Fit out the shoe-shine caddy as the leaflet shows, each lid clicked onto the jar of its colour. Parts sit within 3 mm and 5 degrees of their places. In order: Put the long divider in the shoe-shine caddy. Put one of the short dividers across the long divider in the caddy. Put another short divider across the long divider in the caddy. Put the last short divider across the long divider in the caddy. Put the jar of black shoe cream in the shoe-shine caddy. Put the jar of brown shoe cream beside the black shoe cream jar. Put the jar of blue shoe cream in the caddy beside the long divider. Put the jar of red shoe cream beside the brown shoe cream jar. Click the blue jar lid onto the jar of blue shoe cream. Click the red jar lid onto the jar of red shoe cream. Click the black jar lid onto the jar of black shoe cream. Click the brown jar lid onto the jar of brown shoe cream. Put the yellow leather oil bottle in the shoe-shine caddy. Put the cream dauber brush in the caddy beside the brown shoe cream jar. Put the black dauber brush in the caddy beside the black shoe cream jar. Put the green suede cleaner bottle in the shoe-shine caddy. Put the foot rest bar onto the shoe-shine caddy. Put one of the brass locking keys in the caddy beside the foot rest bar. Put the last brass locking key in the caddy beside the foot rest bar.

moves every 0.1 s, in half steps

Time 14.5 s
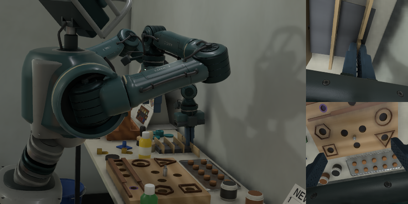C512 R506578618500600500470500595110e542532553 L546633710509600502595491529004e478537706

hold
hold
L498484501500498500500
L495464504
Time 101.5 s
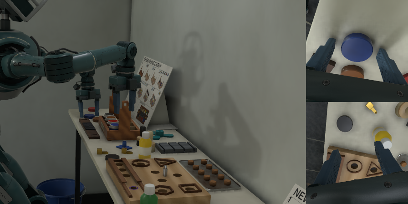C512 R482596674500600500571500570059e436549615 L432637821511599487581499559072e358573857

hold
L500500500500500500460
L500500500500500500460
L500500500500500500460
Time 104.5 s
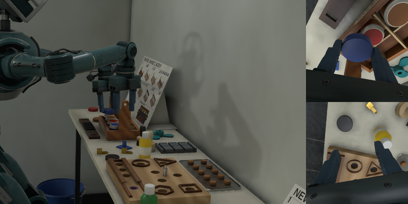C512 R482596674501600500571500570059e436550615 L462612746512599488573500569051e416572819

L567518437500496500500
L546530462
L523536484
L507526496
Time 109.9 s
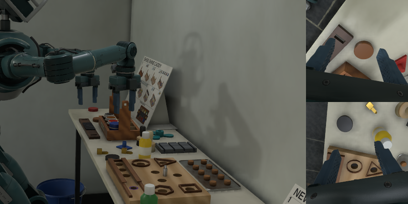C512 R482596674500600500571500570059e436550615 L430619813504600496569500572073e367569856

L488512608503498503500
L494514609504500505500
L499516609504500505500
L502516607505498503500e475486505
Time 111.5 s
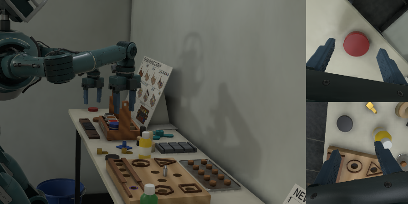C512 R482596674500600500571500570059e436550615 L430629860499600500568500573073e356567858

L511526491
L509532492499500498500
L506534498
L503528500
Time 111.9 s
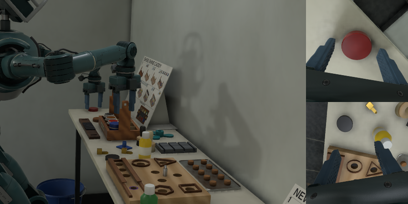C512 R482596674500600500571500570059e436550615 L432635859500600499568500573073e358569857

L500520500
hold
L500502500
L500500500500500500460
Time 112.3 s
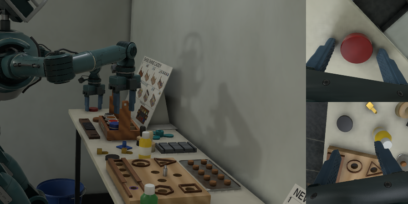C512 R482596674500600500571500570059e436550615 L432637859500600500568500573073e358570857

L500500500500500500460
L500500500500500500460
L500500500500500500460
L500500500500500500460
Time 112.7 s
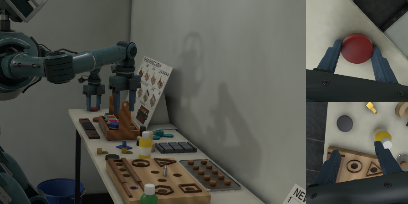C512 R482596674500600500571500570059e436550615 L432637859500600500568500573051e358570857

L500500500500500500490
L500500500500500500490
L500500500500500500490
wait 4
L502492496
L503484487
L506476464
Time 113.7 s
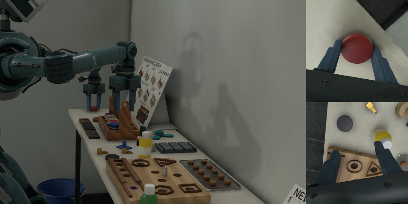C512 R482596674500600500571500570059e436550615 L432635857500600500568500573050e358570857

L512470439
L518464418500502500500
L518462408
L518462402e536498494
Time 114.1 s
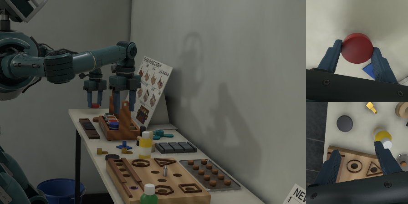C512 R482596674500600500571500570059e436550615 L435629842500600500569500573050e362570857

L520462398e545494492
L520460398498502501500
L520460398
L520460398
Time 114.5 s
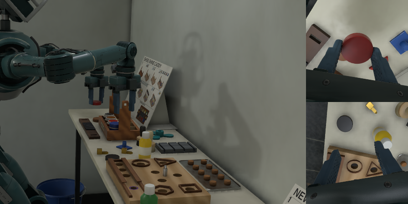C512 R482596674500600500571500570059e436549615 L440619818500600500569500572050e372569854

L520462398500502500500
L522462397
L524462397
L527464398498502501500e578486457
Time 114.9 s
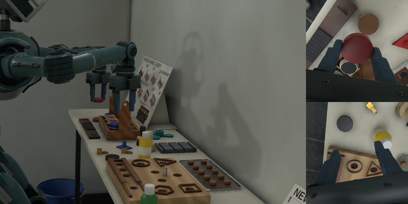C512 R482596674500600500571500570059e436549615 L444612799500600500570500572050e388569847

L528466399e577486449
L534470400500502500500e580490437
L540474400e576486432
L547478402500502500500e573468428
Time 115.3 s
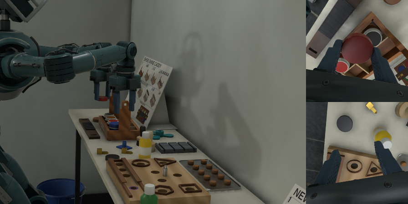C512 R482596674500600500571500570059e436549615 L452605775499600500571501571050e405566835

L552484406e566468423
L558498413499502498500e556482423
L560518425e546498426
L548546445
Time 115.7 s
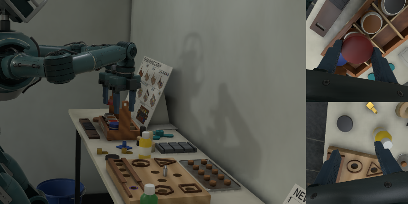C512 R482596674500600500571500570059e436550615 L462605759499600500572501570050e417562818

L534564462
L516568482
L506554495
L501530502
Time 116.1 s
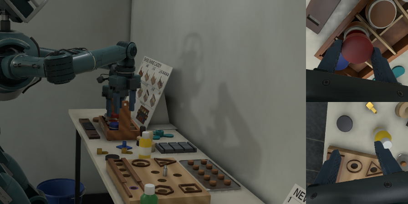C512 R482596674501600500571500570059e436550615 L467618754499600500572501570050e420568812

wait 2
L500500500
hold
L500502500
L497506500
L496508501
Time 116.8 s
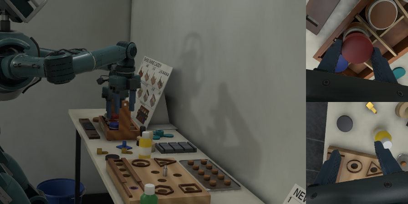C512 R482596674500600500571500570059e436550615 L467619754499600499572501570050e419569812

L496510501499500498500
L496510501
L496512501
L497510500
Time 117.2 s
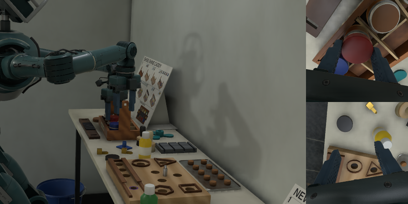C512 R482596674500600500571500570059e436550615 L466621754500600499572501570050e419570813

L500510500
L502510499
L500512500
L500512500
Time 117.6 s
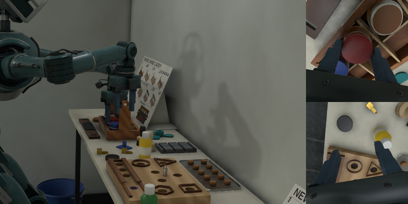C512 R482596674500600500571500570059e436550615 L466624754500600499572501570050e419571813

L500510500
L500510500
L500512500
L500516500
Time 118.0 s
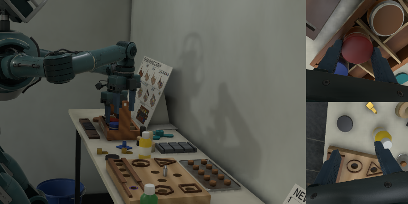C512 R482596674501600500571500570059e436550615 L466624754500600499572501570050e419572813

L500518500
L500500500
hold
hold
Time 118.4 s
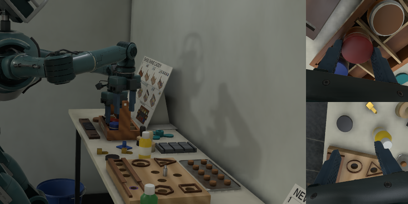C512 R482596674500600500571500570059e436550615 L466624754500600499572501570050e419572813

hold
hold
hold
L500502500500500500511
hold
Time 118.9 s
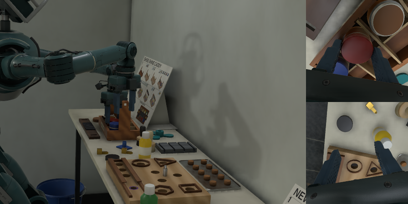C512 R482596674500600500571500570059e436550615 L466625754500600499572501570057e419572813

hold
hold
R500502500500500500514 L500498500
R496512498501512502500 L500488500
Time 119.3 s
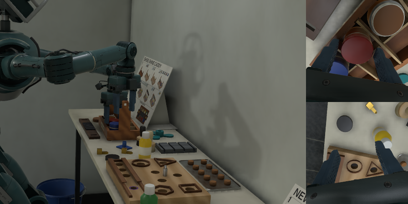C512 R482596674500600500572500570066e436550615 L466624754500600499572501570061e419572813

R492526496504528505500 L498476501
R486542496507544505500 L487466516
R482556494511558507500 L475462536
R481566492512566505500 L460456556
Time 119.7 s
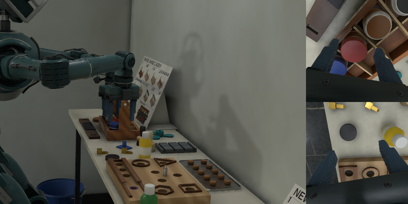C512 R479606673497600506591500540073e433553612 L463617759500600499572500570061e417569817

R481570492514566504500 L451454566
R482574494513566503500 L446454576
R482578494513564503500 L442454581
R488570495510548500500 L446456586e437474572
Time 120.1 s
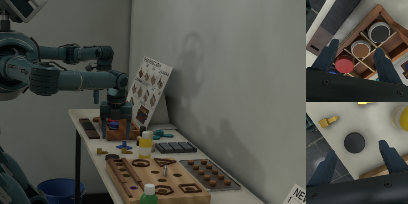C512 R475620672500599515600500500073e427558607 L452609773501600499572500570061e407566833

R493556495506528501500 L448460592
R497534500503512500500 L454466595501500502500
R500514500 L456472598
L462476601
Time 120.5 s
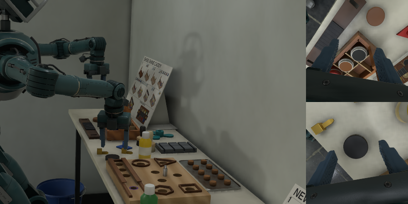C512 R474628672502598517599500486073e425559606 L441601795501600499572500570061e391562846

L466480603
L470486605
L472490608
L477492607
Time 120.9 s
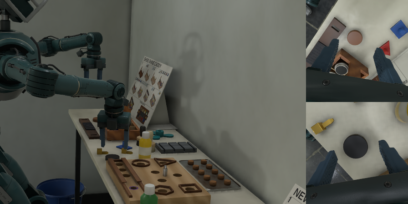C512 R474628671502598517599500487073e425559606 L436598815501600499572500570061e374561855

L481496606
L487498588
L491500564503500500500
L494500533
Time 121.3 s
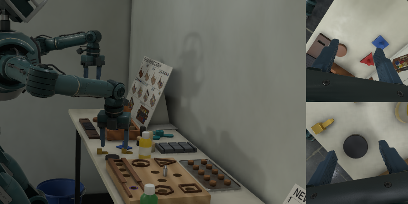C512 R474628672502598517599500487073e425559606 L432597834500600500572500570061e363560857

L497500513
Le498492501
hold
hold
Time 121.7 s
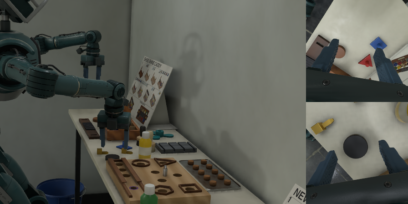C512 R474628672502598517599500487073e425559606 L432597835500600501572499570061e362559858

R496514498
R492528496
R491538495
R495538497
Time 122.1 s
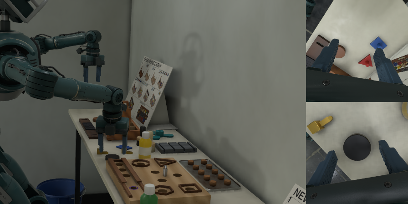C512 R473634671502599517599500487073e424560606 L432597835500600501572499570061e362559858

R499536498
R500530500
R500518500
Re503494500
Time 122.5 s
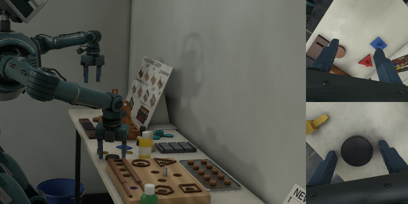C512 R473639671502599517599500487073e425562606 L432597835500600501572499570061e362559858

hold
R500498500502500499460
R500500500500500500460
R500500500500500500460
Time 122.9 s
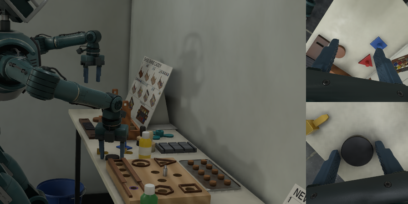C512 R473639671502598517599500487061e425561606 L432597835500600501572499570061e362559858

R500500500500500500460
R500500500500500500460
R500500500500500500490
R500500500500500500490
R500500500500500500490
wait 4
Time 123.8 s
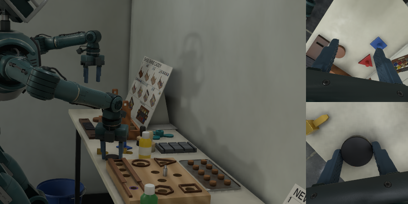C512 R473639671502598517599500487051e425561607 L432597835500600501572499570061e362559858

R499484506
R494466515
R485456541500504500500
R476456569500508500500
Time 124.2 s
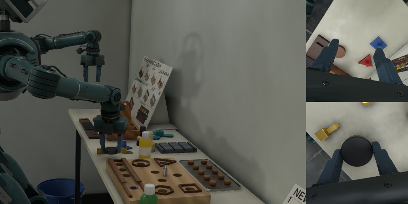C512 R471633675503598518599500485051e426560607 L432597835500600501572499570061e362559858

R471460588500510500500
R468466596500510500500
R466470600500510500500e563490555
R467472605501510502500e568488564
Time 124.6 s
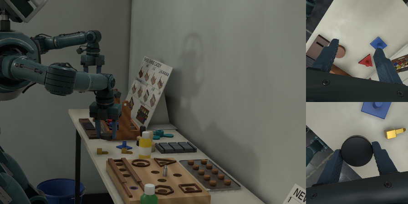C512 R465625694504599517598499478051e437559615 L432597835500600501572499570061e362559858

R469476608501512502500e569488578
R472480608501512502500e567490588
R476480610500512500500
R479482610500512500500
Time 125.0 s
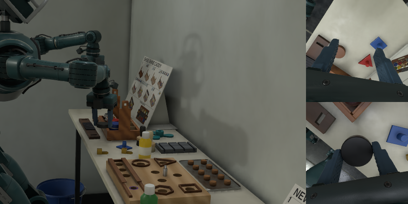C512 R459621717505599516595500470051e451556634 L432597835500600501572499570061e362560858

R485484611502512499500
R488488611503512500500
R492490613501510502500
R495492613500510500500
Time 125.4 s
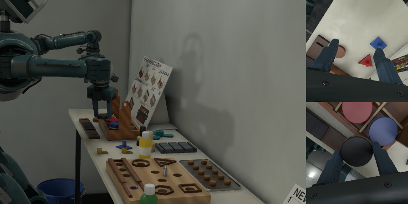C512 R456618744506599516592500461051e460556657 L432597835500600501572499570061e362560857

R500494614502512499500e511496615
R502498612502512499500e502494610
R505500610503510500500
R505504607501510502500 L500502500
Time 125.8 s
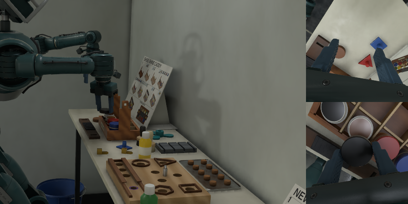C512 R456617767507599516589501454051e460555681 L432597835500600501572499570061e362559858

R508502602502510499500
R507508590502508499500
R505512563502506499500
R504516533
